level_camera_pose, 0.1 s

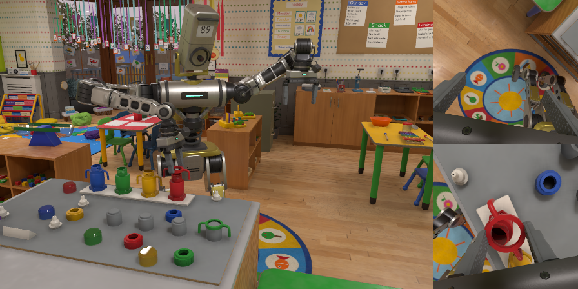R -148 420 1187, 15 98 -8, -45 0 -89, 52. L 329 201 1356, 0 100 0, -98 0 -21, 110. Base. Camera 571, 0 27 96, 100 0 0
R463605547515598492455500411052 L582550589500600500402500479110 B500500500

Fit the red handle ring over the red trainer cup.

R463608552515599492455500411048
